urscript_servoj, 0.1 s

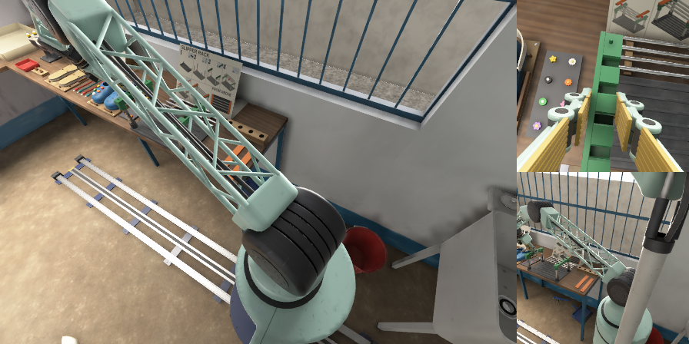R joints 12 66 53 -33 59 -85, 1050 -374 188, 0 -47 -88, -100 1 0, 33. Torso joints 244. Base. Camera 17 147 843, 29 -50 -81, -86 -50 0
servoj([0.2069, 1.1495, 0.9309, -0.5690, 1.0331, -1.4788])
rq_move(207)
set_torso([0.244])
set_base([0.000, 0.000, 0.0000])

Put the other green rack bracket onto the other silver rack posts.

rq_move(192)
